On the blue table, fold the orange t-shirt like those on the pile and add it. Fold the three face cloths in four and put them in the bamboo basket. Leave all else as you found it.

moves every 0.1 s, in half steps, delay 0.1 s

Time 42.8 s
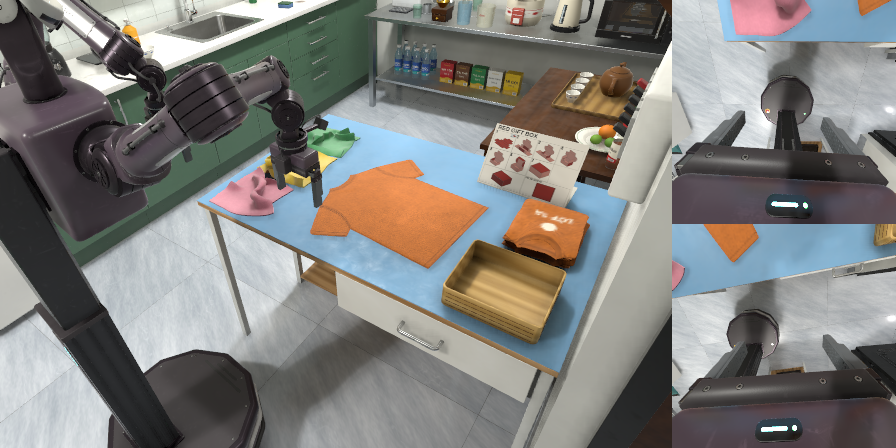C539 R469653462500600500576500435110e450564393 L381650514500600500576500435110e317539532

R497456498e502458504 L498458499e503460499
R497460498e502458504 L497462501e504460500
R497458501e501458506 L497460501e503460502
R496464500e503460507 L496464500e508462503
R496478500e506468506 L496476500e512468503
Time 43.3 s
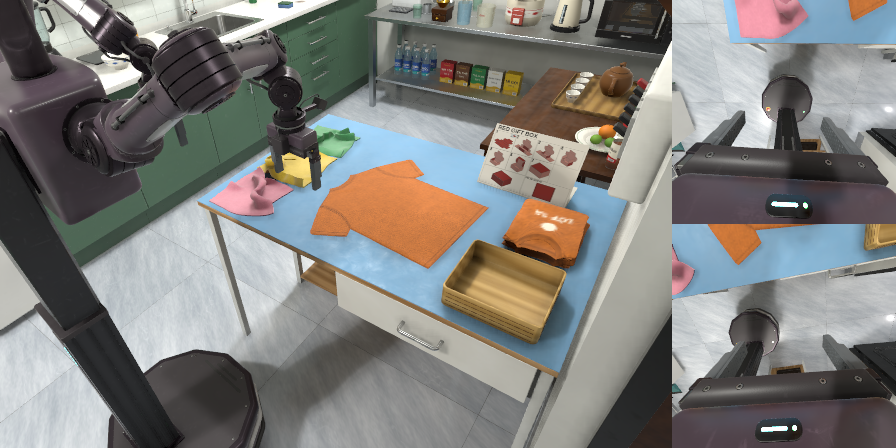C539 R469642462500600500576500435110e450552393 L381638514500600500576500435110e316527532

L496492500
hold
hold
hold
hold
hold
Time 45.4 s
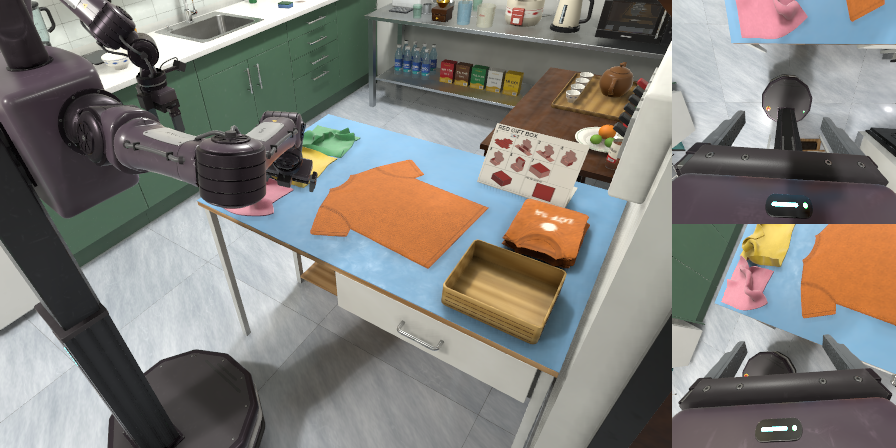C539 R458666495489576563597522490110e456592379 L381636514500600500576500435110e317524532

R481512554540508480500
R486510545536514480500
R491510534530520481500e448600485
R495510523523526481500e437600487
R497514512515530483500e433592491
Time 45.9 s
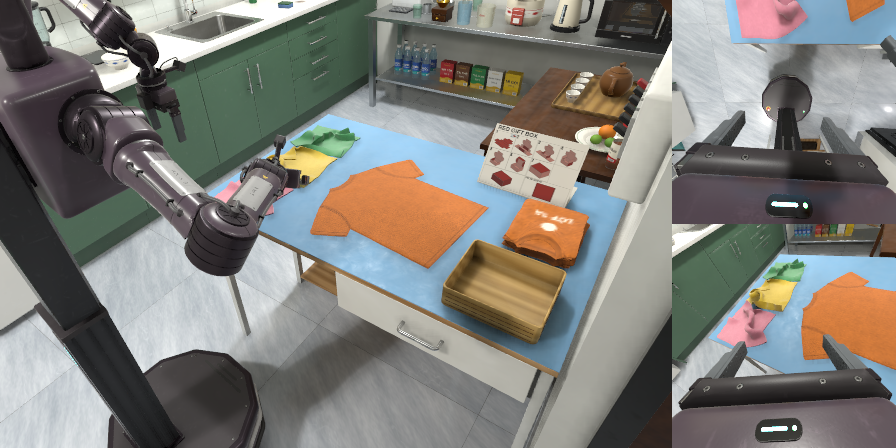C539 R454670508510552585598508484110e444619374 L381636514500600500576500435110e317523532

R496520502507532488500e428586498
R495526492501532491500e426578501
R493530484496532495500e424568505
R488534478491530499500e422560508
R479536473486526503500e423554511
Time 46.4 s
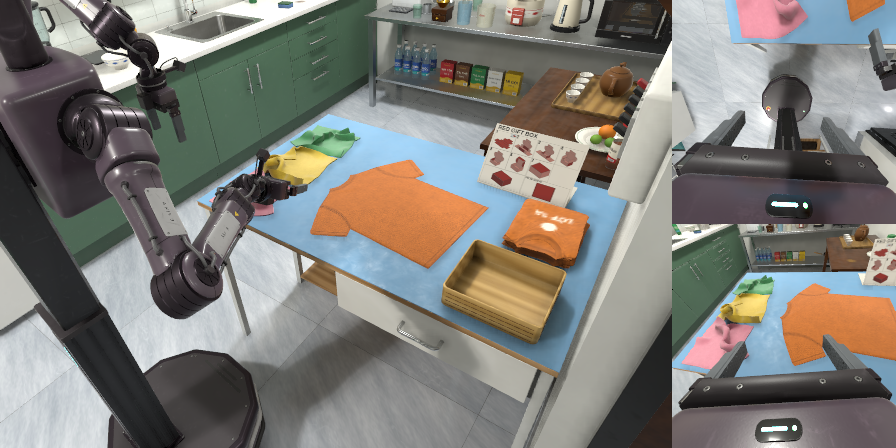C539 R454676507537547580591501458110e428635374 L381636514500600500576500435110e317523532

R473536472484524507500e428546514
R469534474483520508500e434538516
R466532475482516510500e437530518
R465530476484514511500e443526516
R466526479488510512500e451520514
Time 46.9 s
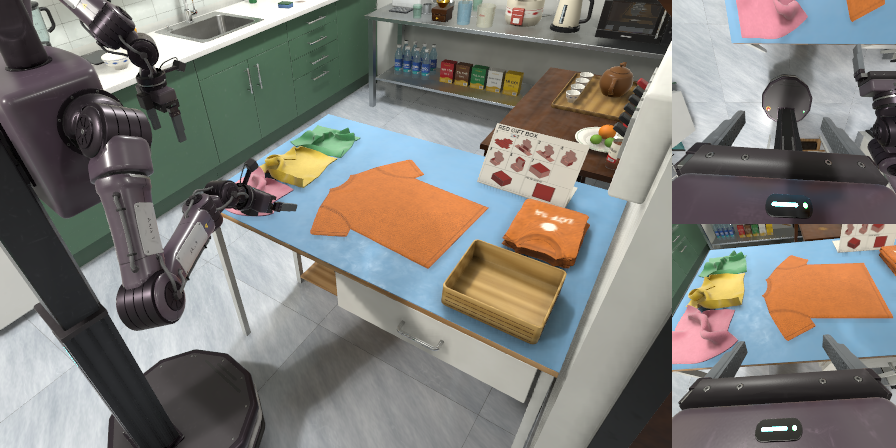C539 R446687499548562562580498440110e405648378 L381636514500600500576500435110e318523532

R468522483489508510500e459516512
R472516488490506508500e468512513
R479510492493504507500e477508511
R485506493496502507500e484506507
R493502496
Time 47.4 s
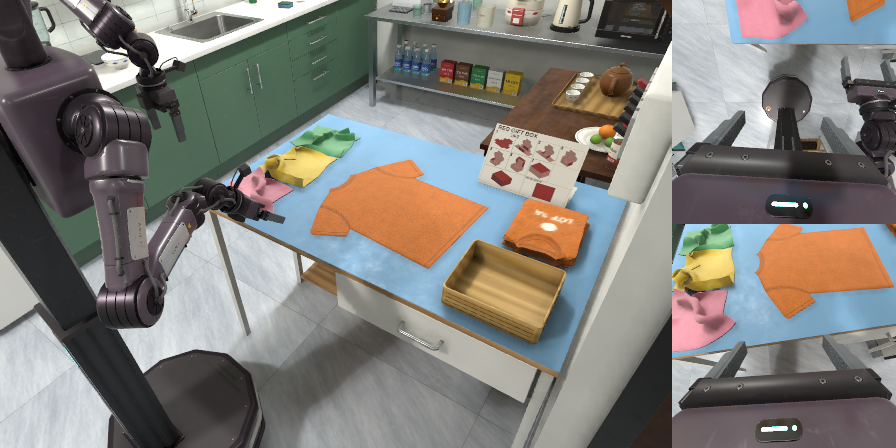C539 R439692496545571553576500435110e397650380 L380636514500600500576500435110e318523532

hold
hold
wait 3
R496498500
hold
hold
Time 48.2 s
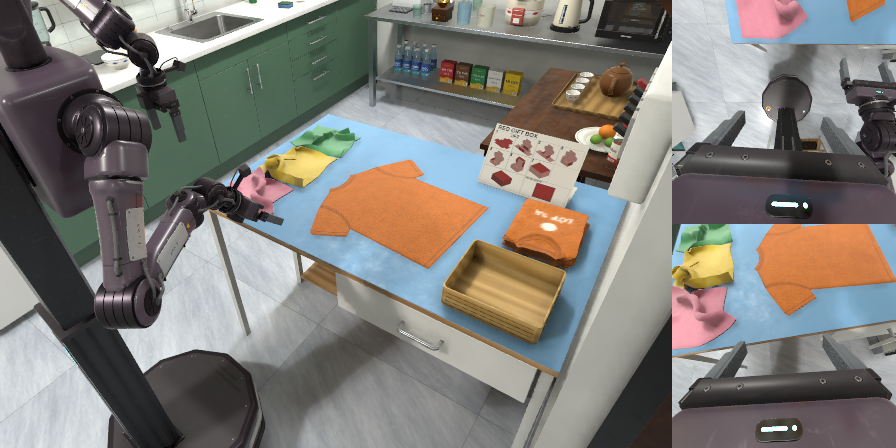C539 R439692495545572553576500435110e397650380 L381636514500600500576500435110e317523532

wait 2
L498500496
L497500493497500501500
L499502490495500504500
L498502487494500506500e515508514
L499502483492500505500e515512518
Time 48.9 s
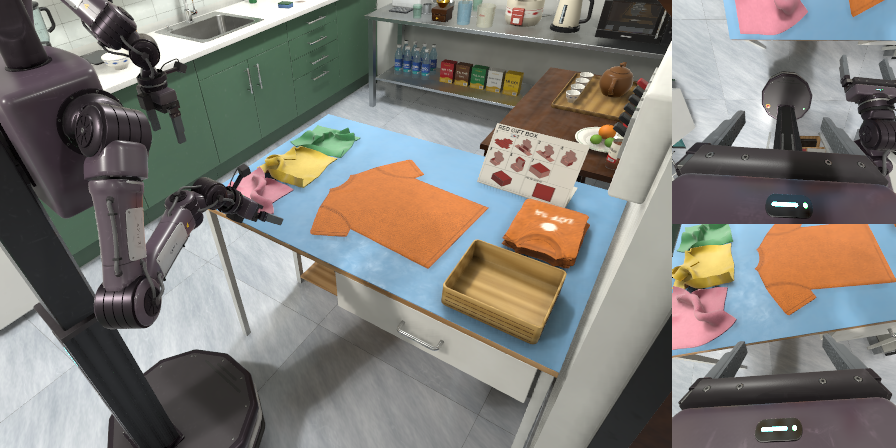C539 R439692495545572553576500435110e397650380 L380637512498600498576500435110e318524533

L501504479491502506500e516514519
L499504476490502508500e521516520
L498502473488500509500e521518523
L498502468485500509500e524522526
L498502466483502513500e527528528
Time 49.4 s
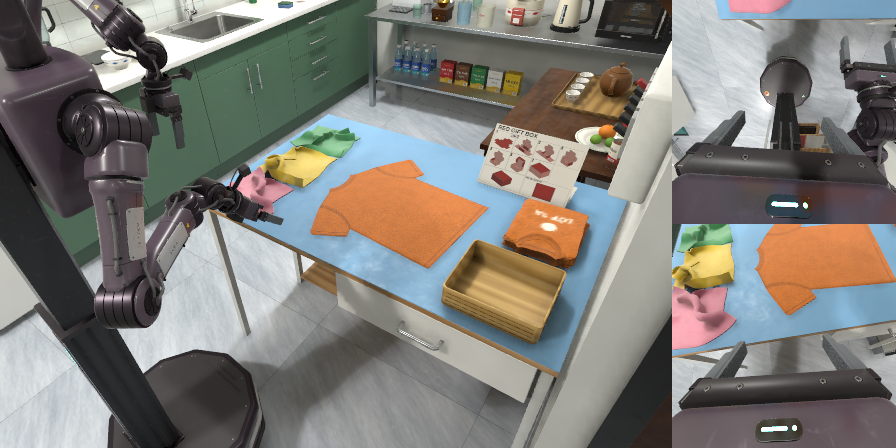C539 R439692495545572553576500435110e397650380 L381638505489598486576499435110e324529539

L500500462482502515500e529532530
L499500460480500513500e529534532
L499498457477500514500e529538532
L498494454476500516500e531544533
L497490451475500518500e533550534
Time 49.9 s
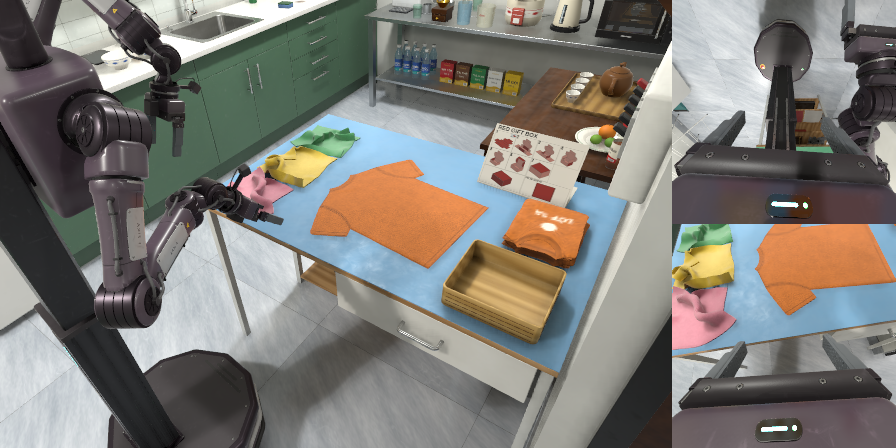C539 R439692495545572553576500435110e397650380 L381638495477592469575497434110e331536546

L499486452472500518500e531554533
L500482451470500519500e531560533
L500478451467500519500e529564532
L501474453464500520500e529570530
L503470457462498524500e527576528
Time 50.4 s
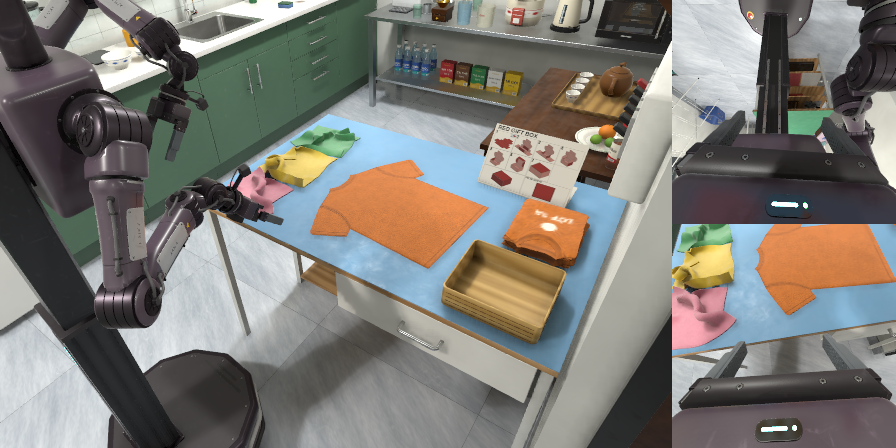C539 R439692495545572553576500435110e397650380 L382632481460571443576492436110e341556557

L504464460461498525500e525580525
L506460464459498524500e521584523
L509456470458496523500e516588517
L511454479456496525500e514590516
L511454486455496527500e511594509
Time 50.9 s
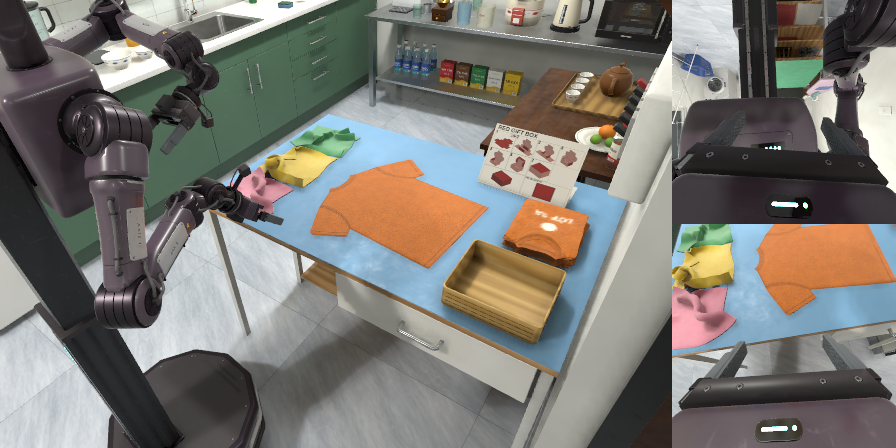C539 R439692495545572553576500435110e397650380 L385621472449533421581486443110e346579562

L511456490455494527500
L509462494457492528500
L502468497463492526500
L496474500470492526500
L490480496474490526500
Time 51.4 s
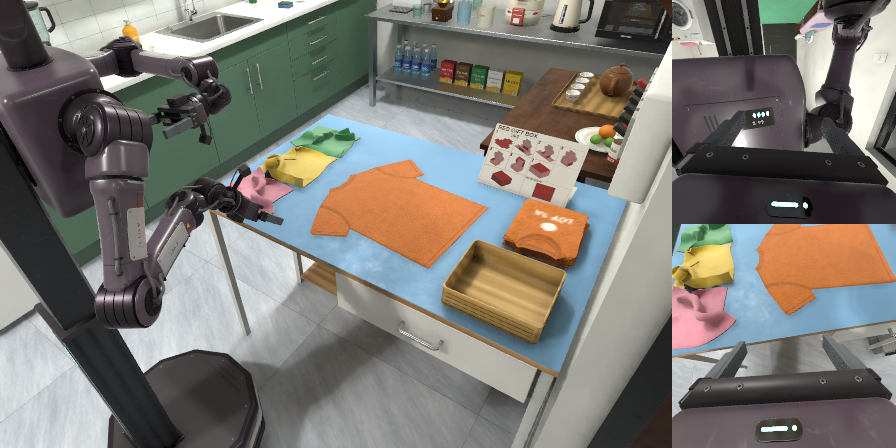C539 R439692495545572553576500435110e397650380 L387612471452489413588489453110e342606563

L485484493479488527500e446594492
L485486491485486528500e436584489
L491486488491484530500e435578483
L504486486492480532500e433576475
L521486485491474537500e435572469
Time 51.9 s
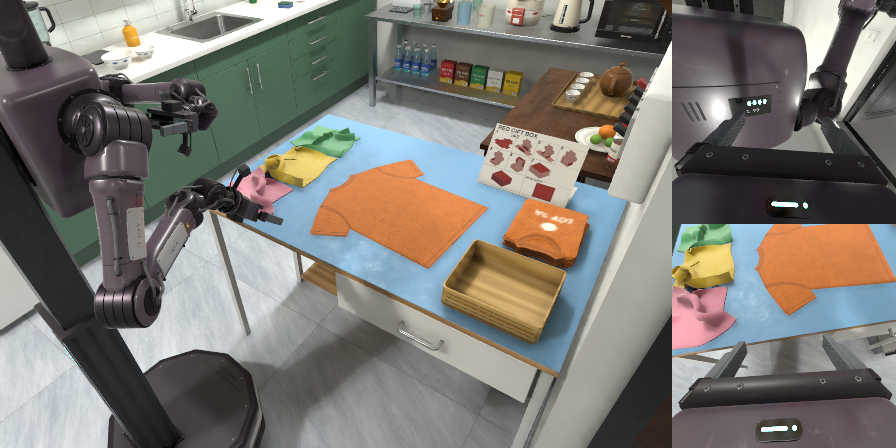C539 R439692495545572553576500435110e397650380 L386608468472466410594509467110e325630559

R498498499 L542488486491468541500e436566463
L564486495488462546500e442562457
L585486508481458554500e446558450
L600488529472454560500e449554445
L607494552464452565500e450550441
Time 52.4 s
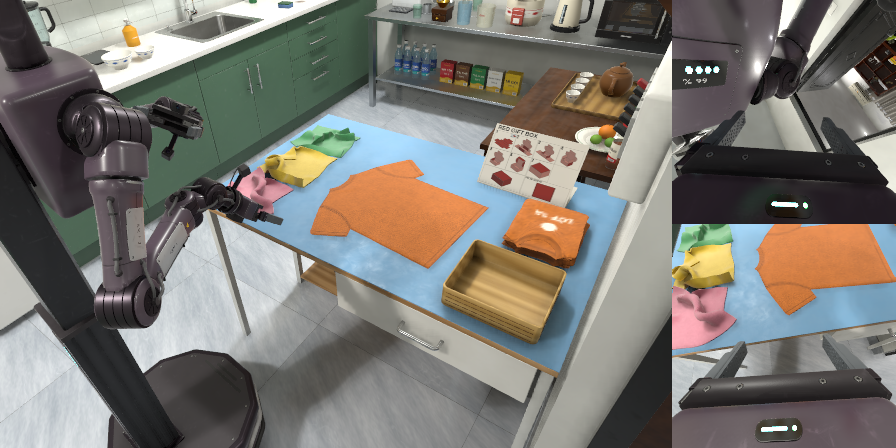C539 R439692495545572553576500435110e397650380 L406604470524451416586551496110e310646546

L604506576456452567500e451544439
L593518600447454566500e452538437
L578534617441456565500e453532436
L558550627433456562500e453526436
L537568634428456559500e452520437
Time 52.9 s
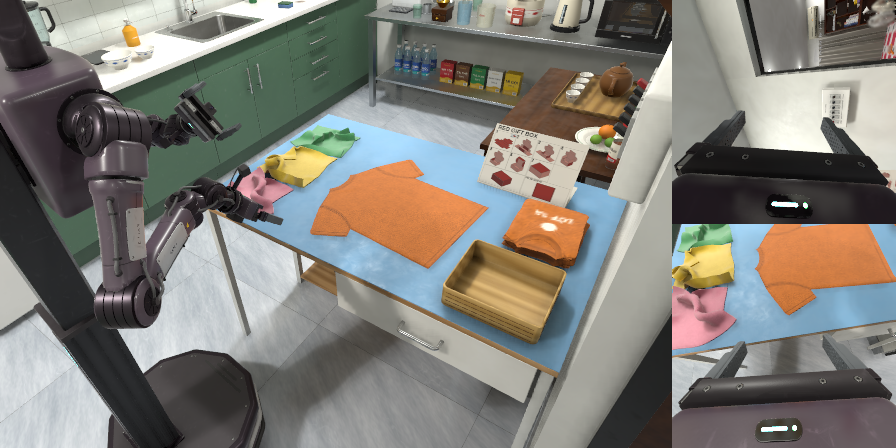C539 R439692495545572553576500435110e397650380 L428610494578453458547588489110e300654533

L516584634425458553500e455516437
L495596631424458547500e458512439
L475606621424456543500e459506441
L456610609425456538500e462502444
L441612595426456532500e464500445
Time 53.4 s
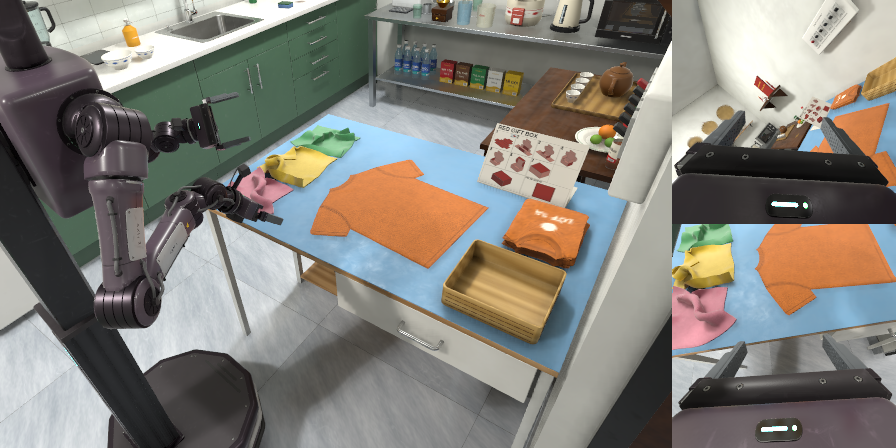C539 R439692495545572553576500435110e397650380 L426638532597493522520573435110e284658514

L429612581431454528500e468496449
L422610565436454524500e470494453
L416604549438456520500e473492455
L411596537445458517500e474492458
L413586526450460516500e477490465
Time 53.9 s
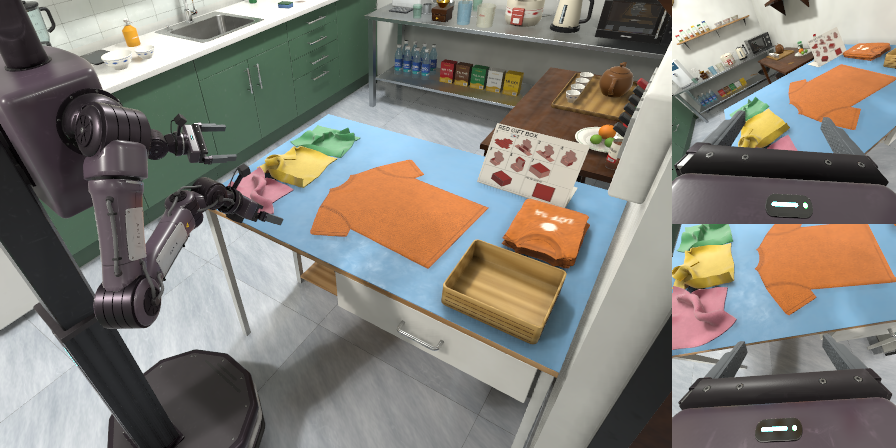C539 R439692495545572553576500435110e397650380 L407665549581532549539534414110e276656504

L415578516454462514500e481490467
L420568507459464512500e483490471
L426558501465466511500e487492475
L436548498471470508500e489492479
L444540496477476507500e490492482
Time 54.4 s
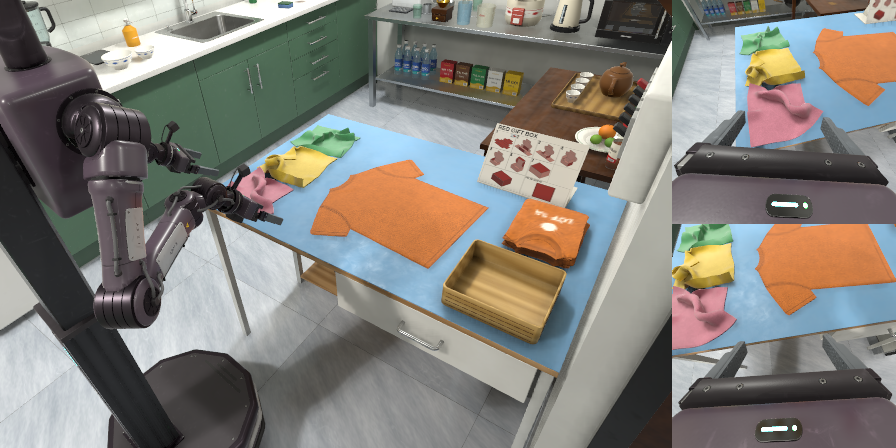C539 R439692495545572553576500435110e397650380 L383686552555563555567506426110e269652494

L454530495481480507500e492494486
L464522494485484505500e496496488
L474516493489488503500e496496491
L484508495494494501500
L494502499499498502500
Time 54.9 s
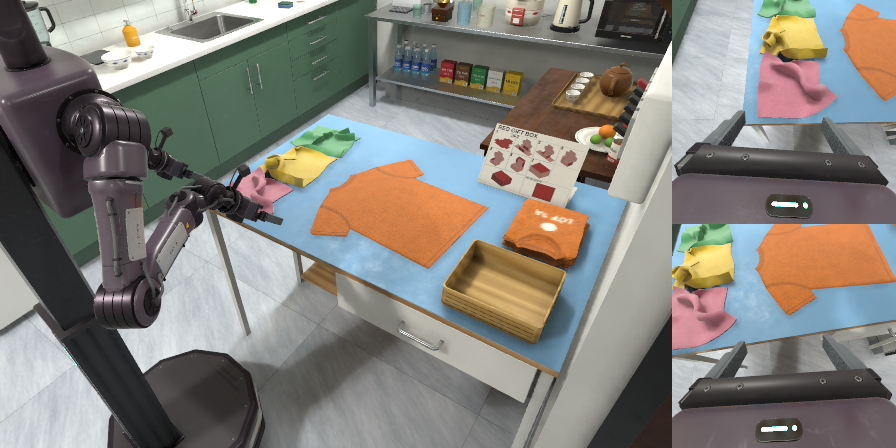C539 R439692495545572553576500435110e397650380 L375692550546572553576500435110e267651491

hold
hold
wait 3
L497498498
hold
hold
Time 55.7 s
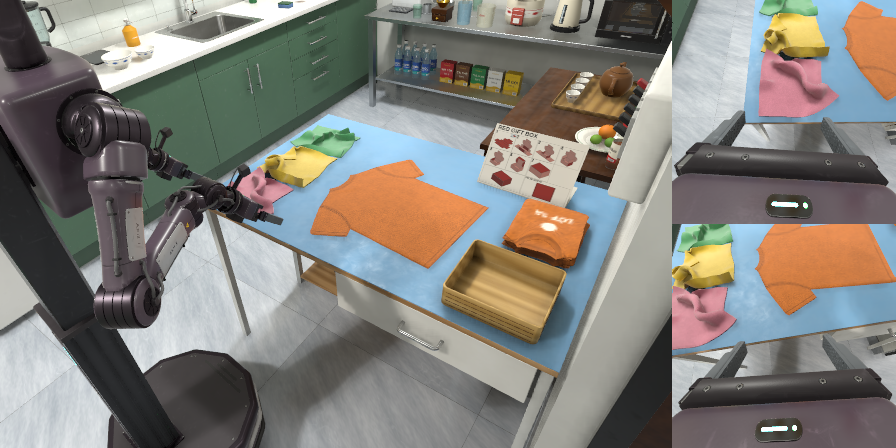C539 R439692495545572553576500435110e397650380 L374692551545572553576500435110e267651491

L499498497
B503497500
B508492500
B514486500
B520481499
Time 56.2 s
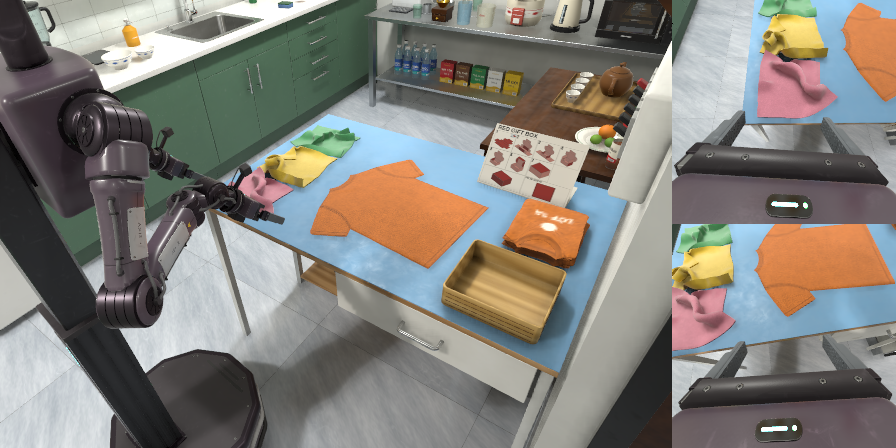C539 R442691496545572553576500435110e402650380 L378692551545572553576500435110e271651492

B526475499
B532470499
B536465499
B540462499
B543459499
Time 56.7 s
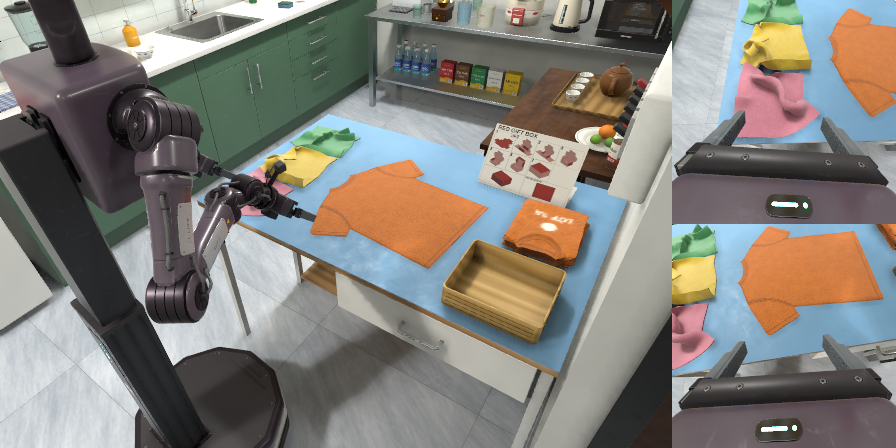C539 R468692498545572553576500435110e426650383 L404692553545572553576500435110e296651495

B546456499
B548453499
B550452499
B550452499
B550452498
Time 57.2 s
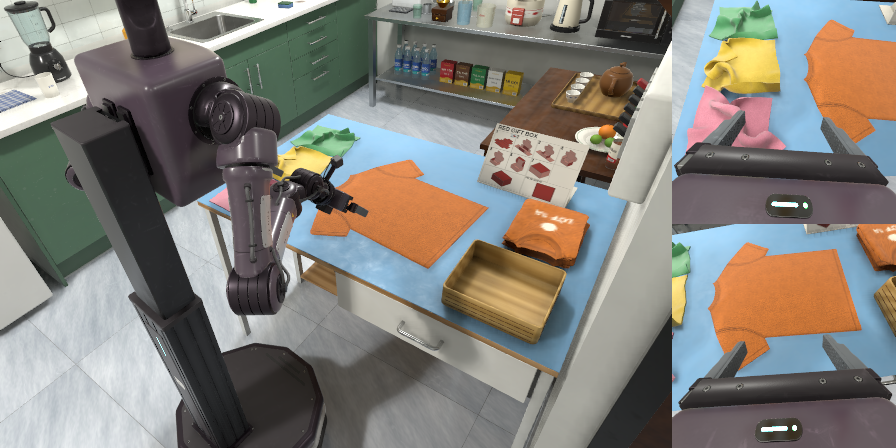C539 R501692501545572553576500434110e455650385 L437692556545572553575500434110e326651498

B549453498
B547455499
B544457499
B541460499
B538464499
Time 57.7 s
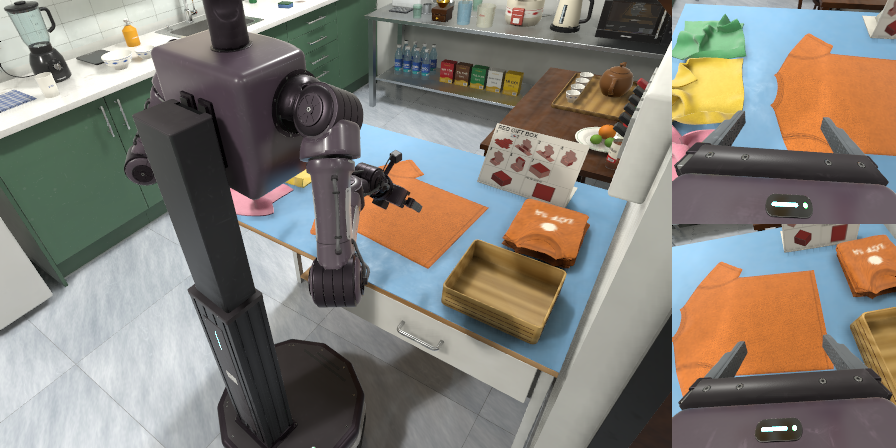C539 R541692503545572552575500434110e497650389 L477692559546572552575500434110e368651502

B534468499
B528473499
B522478500
B517484500
B511490500
